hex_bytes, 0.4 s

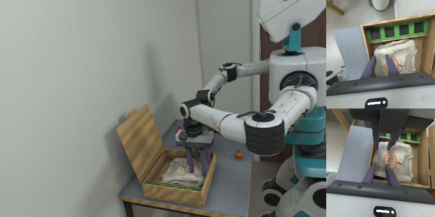R 88 548 843, -18 87 -46, -93 0 37, 36. L 58 552 762, 0 100 0, -93 0 36, 36. Base. Camera 609, -5 34 94, 99 14 0

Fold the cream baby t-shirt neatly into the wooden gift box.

7EC7FA823800800800B77803800830800800800B7E800800800
